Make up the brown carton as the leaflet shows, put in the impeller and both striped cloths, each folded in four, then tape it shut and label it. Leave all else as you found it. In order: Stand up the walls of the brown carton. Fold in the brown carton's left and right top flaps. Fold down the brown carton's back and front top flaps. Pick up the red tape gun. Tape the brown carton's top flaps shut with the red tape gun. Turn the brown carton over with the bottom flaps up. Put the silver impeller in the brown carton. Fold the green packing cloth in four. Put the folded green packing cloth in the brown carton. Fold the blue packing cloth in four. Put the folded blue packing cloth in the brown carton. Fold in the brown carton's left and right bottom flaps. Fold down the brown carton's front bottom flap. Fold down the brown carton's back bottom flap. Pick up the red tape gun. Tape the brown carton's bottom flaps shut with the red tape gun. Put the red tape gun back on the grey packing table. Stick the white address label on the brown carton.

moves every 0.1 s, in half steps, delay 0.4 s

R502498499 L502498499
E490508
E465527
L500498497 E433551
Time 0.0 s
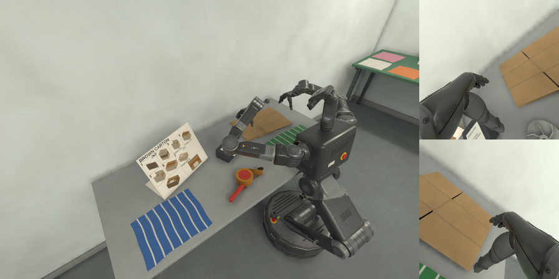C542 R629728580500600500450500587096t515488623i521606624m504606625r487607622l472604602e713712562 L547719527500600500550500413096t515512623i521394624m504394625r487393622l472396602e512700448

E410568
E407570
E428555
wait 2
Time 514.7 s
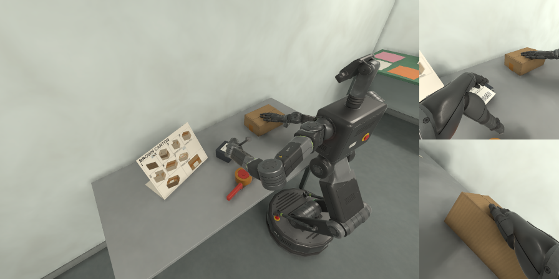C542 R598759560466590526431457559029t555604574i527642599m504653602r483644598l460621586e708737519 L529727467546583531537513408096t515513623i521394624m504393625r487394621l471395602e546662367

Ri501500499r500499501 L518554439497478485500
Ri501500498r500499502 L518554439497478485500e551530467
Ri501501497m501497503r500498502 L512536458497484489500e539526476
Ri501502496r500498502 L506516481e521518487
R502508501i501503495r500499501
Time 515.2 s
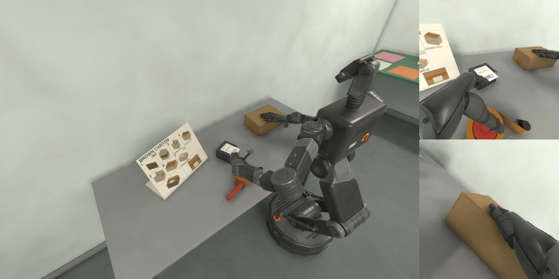C542 R598759560466590526431457559029t555604574i527643598m504654602r482645598l460623585e708737519 L532738450550577539556505418096t515513623i521394624m504393625r487394621l471395602e557665357

Ri501503494m500498501r500498502
Ri501503494m500498502
Ri501503493
Ri501503493m500497503
Ri500500498m500497503l500499501 L501498507
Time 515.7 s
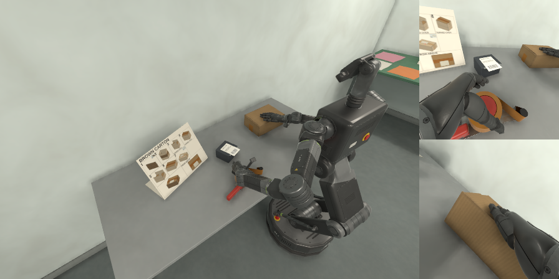C542 R598759560466591526431458559030t555604574i527644596m505654602r482645597l460623585e708736518 L534744443551574543564500423096t515513623i521394624m504393625r487394621l471395602e565669353

Ri499498503l500499502
Ri499497505m500497504 L501498507
hold
Ri500498504l499500500
Rl500499501
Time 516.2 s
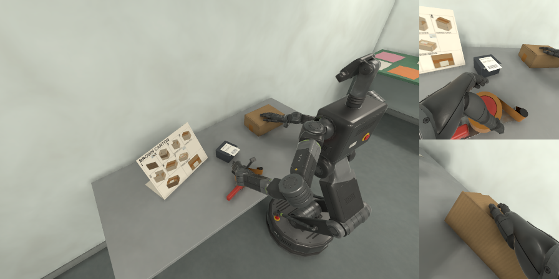C542 R598759560466591526431458559031t555604574i528647590m504654601r482645597l460623584e708736518 L534744443551574543564500423096t515513623i521394624m504393625r487394621l471395602e564669353

Ri500499501
Ri500499502r501497503 Lt501502499i500496498m500499500r501499500
Ri500498502 Lt500510496i500488494m500493497r500495498l500499499
Lt499517490i500481488m500486491r500488493l500493495
Ri500495505 Lt500519487i500481487m500485489r500485490l499487490
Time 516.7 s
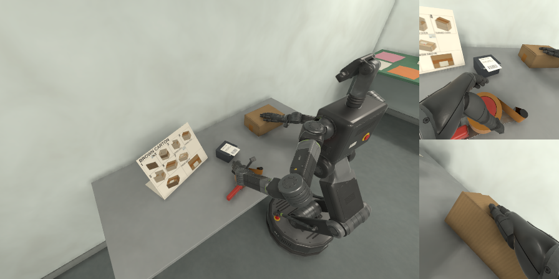C542 R598759560466591526431458559030t555604574i527645595m504654602r482645597l460623585e708736518 L534744444551574543564500423096t515513623i521394624m504393625r487394621l471395602e564669353

Ri500495505r500497503 Lt501513489i500486488m500485488r501485489l498484487
Ri500500499 Lt499507493i500492492m500489492l498486486
Ri500501498r500497503l500500499 Lt500503497m500493495r500491493
Ri500501497r501497503 Lt498501498l499495494
Ri500501497 Lt501501499l499497496
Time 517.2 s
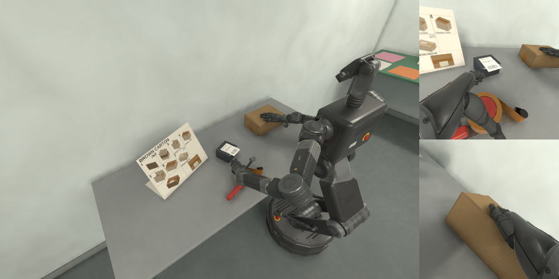C542 R598759560466590526431457559028t555604574i527642599m504653602r482644598l460623586e708736518 L533744444551574543564500423096t515532612i521376613m504379615r487380613l471387596e564669353

Ri500500497 L501506503500502500500t501498501i500501500m501501500r500503503l500501501
Ri500500497m500498502 L499520502500504500500t501494504i500504503m501503502
Ri500498500 L498532503500506500500t500498501i500502502m500503502r500502502l501502503
Ri500502496r500497504l500499501 L496538503500506500500t500497503i500504503m500505504r500505504l501502502
Ri500499500m500498502 L498536503t500498503i500504504m500505504r500506504l501502502
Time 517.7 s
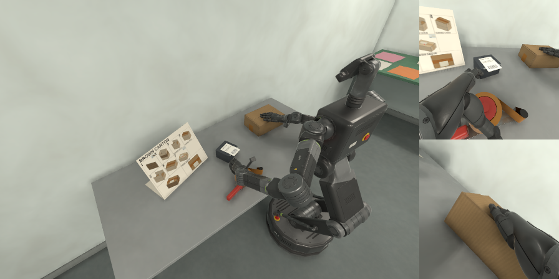C542 R598759560466590526431457559029t555604574i527643598m504653603r483644598l460622585e708736518 L533744444551574543564500423096t514536607i521370607m503369608r488369605l470376585e564669353

Ri500500501r500498504 L499534502m500504504
Ri500502500r500498503 L502532501t500497502i500504503m500504503r500503502l500501501
Ri500501501r500498502l500500501 L501534503t500497502i500504503l500501501e503530504
Ri500498503r501496504 L501534503m500502502l500501501e504536505
Ri500498503 L501532503t500498501e503536506
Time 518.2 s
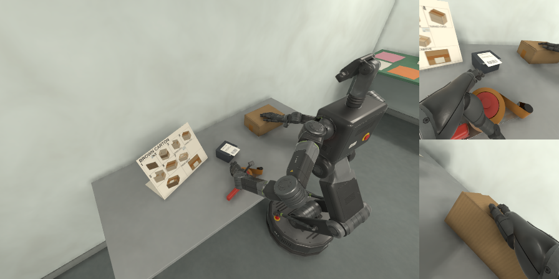C542 R598759560466591526431458559029t555604574i527644594m504653602r482645598l460623585e708736518 L533752444553574541561500420096t515531612i521376612m504376613r488377611l471381590e561674355

Rr500498503 L501526503t500497502i500503502m500502501e505526503
L501512503t500499500i501500500m500501500e503516502
Ri500498502r500499501 Le505508498
Rr500498502 Lm500499500
Ri500498502m501497503r500497503 Lt500501500
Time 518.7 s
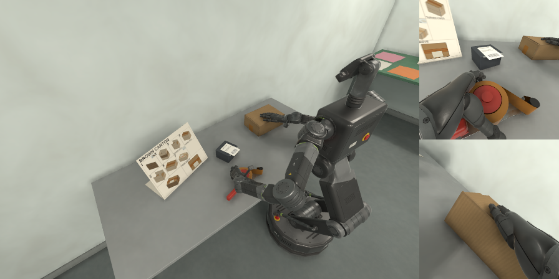C542 R598759560466591526431458559030t555604574i527645595m504653602r483645598l460623585e708736518 L533761444553574541561500420096t515527614i521380615m504379617r488379612l471382592e562681356

Rr500499502 Lt501498502i500503502m500502502r500502502l500502502
Rm500498503r500499501 Lt501496502i500502501m500501500r500503503l500503503
Rm500497503 L498500503t500488505i499506503m500504501r500506504l500505505
Rm500498503r500500499 Lt500498501i500504502m500505503r500504503e504510500
Rr500499500 L499500506t500500501i500503502m500504503r500506503l500505504e513520498
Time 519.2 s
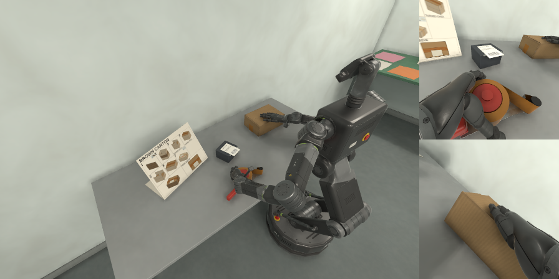C542 R598759560466590526431457559029t555604574i527643597m505653602r482644599l460623585e708736518 L533762444553574541561500421096t515526615i521380615m504379617r488379612l471383592e562683356

Rr500498501l500500499 Lt500505499i500501502m500503503e518524496
Ri500498503m500498502 L500500504t500505497i500502502m500504503e514524499
Rm500497503 Li500504502m500503502e510514499
Rr500499501l500499501 Lt500491503m500502500
Ri500498502r500500501l500500501 Lt500478508i500509503m500504500r499503502l500503502
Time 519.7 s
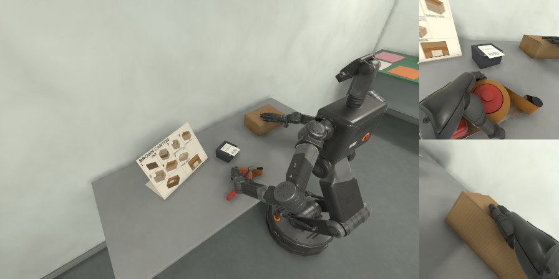C542 R598759560466591526431458559030t555604574i527644596m504654602r482645597l460623585e708736518 L533762444553574541561500421096t515521618i521386619m504385620r488386618l471389598e563685356

Lt500476507i499510503m500505500
Ri500498502r500499502l500499501 Lt501473505i499514504m500506501
Ri500497503r500498502l500499501 Lt501474503i499517504m500506501
Lt501476503i499520505m500509502r500502501l501502501
Rr500498502
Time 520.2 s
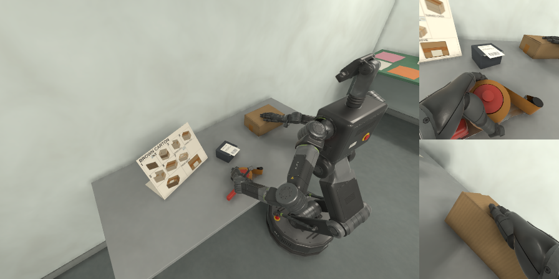C542 R598759559466591526431458559030t555604574i527644596m504653602r482645597l460623584e708736518 L532762444553574541561500421096t515513621i521390621m504391622r487389619l471392600e565688356

hold
Ri500497504 Lt501476503
L501498503498502499500
Rr500498502
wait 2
Rr500498503
Rm500498502
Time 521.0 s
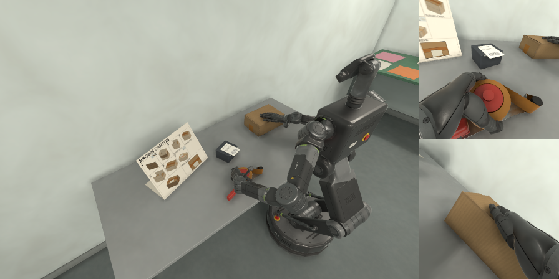C542 R598759560466590526431457559029t555604574i527644597m504653602r482645598l460623585e708736518 L532762444553574541560500420096t515508622i521391621m504392623r487393621l472395602e565688356

Rr500498502 Lt500478502i499521505m500510502
Ri500498503
hold
Ri500499502r500499502 L500496504i499523506r501505501
Ri500498502r500498502 L500488504
Ri500497503r500498502 L501482503
Ri500498502 L501476503
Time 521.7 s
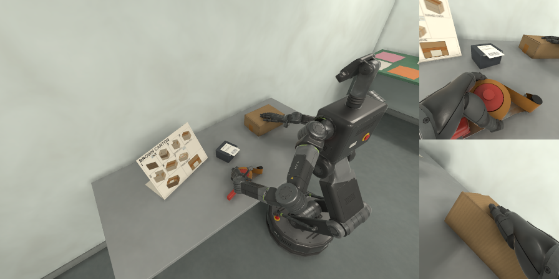C542 R598759560466590526431457559029t555604574i527644597m504653602r482644598l460623585e708736518 L532762444554574541560500420096t516507623i521390621m504391623r487392621l472395602e565688356

Rr500499502 L501472503
Ri500499500 L501464503t498480501m501513501
Ri500499500 L501458503
Ri500500499r501497503 L499458502
R502508501496500495500i500500499 L501458503t497481501
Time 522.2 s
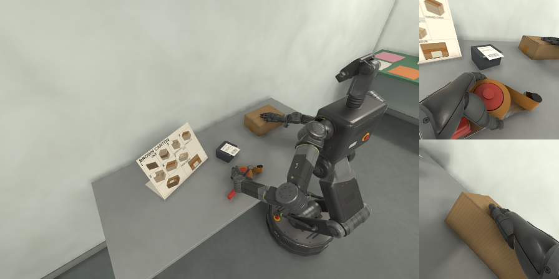C542 R598759560466590526431457559028t555604574i526642599m504653602r482644598l460623585e708736518 L533760444554574540560500420096t516506624i521387620m504389623r487392621l472395602e565686356

Ri500500498 L501458503
Ri500501497r500499500 L501466503
Ri501502496m500499502
Ri501503495 Lt497482501i499527507
Ri501503494
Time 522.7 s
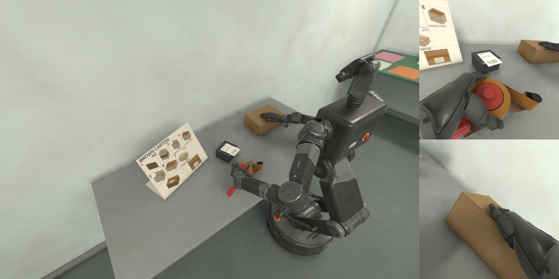C542 R598759560466590526431457559028t555604574i527642599m504653602r483644598l460623585e708736518 L532751444553574540560500420096t516506624i521387620m504389623r487392621l472395602e566681354

Ri501503494m500499501r500500501
Ri501503493m500498502 Li499528507m502513502r500506502
Ri501503493m500499501r500498503 L501494507499500502500
Ri500501497 L507480529501506510500
Ri499499503m501498502 L515464559504514521500r501508502
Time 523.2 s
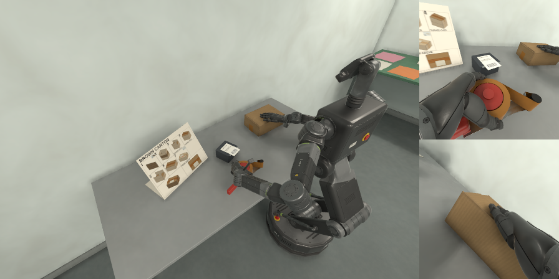C542 R598759559466591525431458559030t555604574i527644596m504654602r482645597l460623585e708736519 L533747444554574540560500420096t515506624i521387620m504389623r487392621l472395602e566679353

Ri499496507m501497503 L520454578508518527500
Ri499497505 L522452583507520529500
Ri500498503m500497503 L521452581507520529500
Ri500498502m500497503 L521454581508520527500t498482501i499529507r500508502
L522454579508518527500
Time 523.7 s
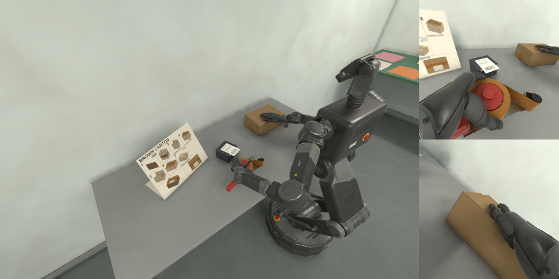C542 R598759559467591526431458559032t555604574i527647591m504655601r482646597l460623584e708736519 L534744449551577539557505418096t515506624i521387620m504389623r487392621l472395602e565678354

Ri500498502m500497504 L521454581508518527500
Ri500498503m500496504l500499501 L523452582507520529500
Rm500497504 L523452582507520529500
Ri500497503 L524454580508520527500
Rr500498502 L522454579508518527500
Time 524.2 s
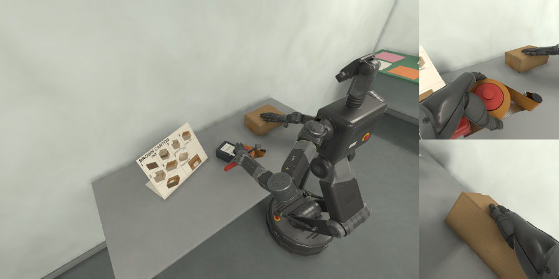C542 R598759559467591526431458559030t555604574i527645595m504654601r482645597l460623585e708736519 L538734468538585537539521411096t515506624i521387620m504389623r487392621l472395602e554674360

Ri500498502 L523454582509520528500
Ri500498503m500497503r500498502 L521454581508520527500
L523452582508520530500
Ri500497503 L522454579507518529500
L527462575508518530500
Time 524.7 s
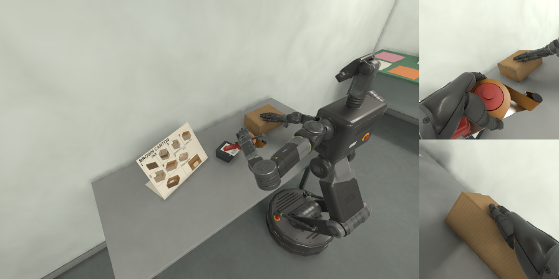C542 R598759560466591526431458559029t555604574i527644596m504653602r482645598l460623585e708736518 L543724487524590537517534407096t515506624i521387620m504390623r487392621l472395602e541668373

Ri500498502l501500501 L530472572508520530500
Ri500497503 L532478569508522530500t497481501i500530507
L534478570508522530500e472486578
Rm500498502r500499501l500497503 L534478570510522531500e477482577
Ri500497504l500499501 L535478568510520531500
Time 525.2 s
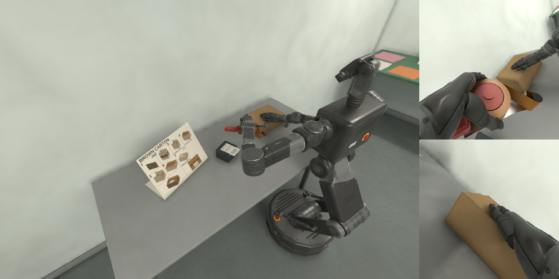C542 R598759560466591526431458559029t555604574i527644596m504653602r482644598l460623585e708736518 L548714506509591540493541409096t516507624i521387620m504390623r487393621l472395602e530666389

Rl500498502 L534480565508520530500
Rl500499500 L533480567508520530500
Rl500500499 L533480567507522532500
Rl499501499 L533480564508520530500
Ri499498502 L524484543506514522500t496480501i499529506m500511501r501507502
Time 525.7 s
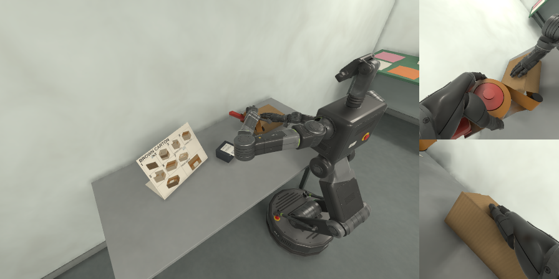C542 R598759560466591526431458559029t555604574i527643597m504653602r482645598l461622586e708736518 L555710523494588547467542416096t516507624i522387620m505390623r487393621l472395602e524663408

hold
hold
L501496498
hold
L509494512502504505500
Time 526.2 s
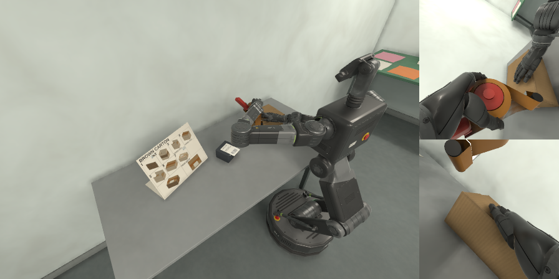C542 R598759560466591525431458559029t555604574i527643597m505653602r483645597l460623585e708736518 L562706538482582554444536425096t517507624i522387620m505390623r488393621l472395602e523660426

L519488536505512516500
Ri500497503 L529482558507518525500
L535480568508522530500i499527506
L535480568508522530500
L533478567510522531500
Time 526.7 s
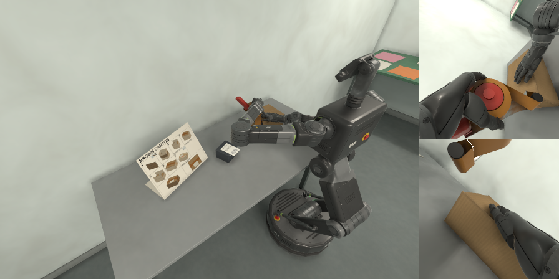C542 R598759560466591525431458559029t555604574i526644597m504653602r482645597l460623585e708736518 L562705539481582554443536426096t517507624i522388620m505390623r488393622l472395602e523660427

Rm500498503 L533480564508520530500
L533480564510520531500e530458572
L543484563505518528500e536462575
Rm500498502 L562490558502510522500e540478580
Rm500498503 L581500552496504516500
